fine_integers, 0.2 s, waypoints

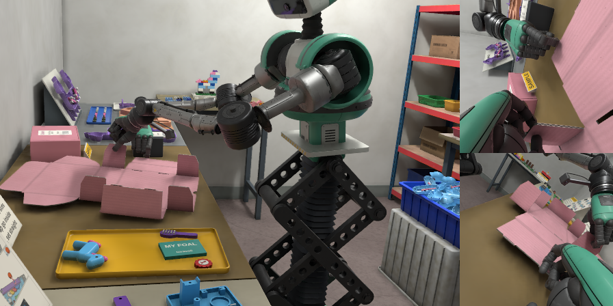R 511 -266 18, -1 26 -97, -4 97 26, 28, tips 16 17 106, 16 76 108, 6 44 74, -10 40 66, -21 39 59. L 621 -104 92, 64 -2 -77, 1 100 -1, 0, tips 17 -37 107, 19 -51 108, 7 -45 63, -10 -44 56, -22 -42 51. Base. Camera 546 1434 495, -18 -95 -25, -98 17 6
51117,-26646,1801,583,-31117,-4089,2779,1571,1716,10646,1623,7620,10772,607,4370,7379,-984,4006,6599,-2140,3864,5926,62053,-10416,9233,117,24533,-195,0,1662,-3679,10667,1928,-5096,10831,659,-4496,6281,-1031,-4353,5628,-2169,-4197,5099,0,0,0

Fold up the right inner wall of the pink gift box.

51101,-26616,1786,586,-31117,-4077,2765,1561,1686,10616,1675,7627,10728,657,4347,7400,-989,3998,6602,-2075,3880,5886,62083,-10330,9341,4,24534,-160,0,2062,-5479,9567,2315,-3501,9637,658,-4495,6292,-1040,-4353,5605,-2122,-4199,5123,0,-10,-1
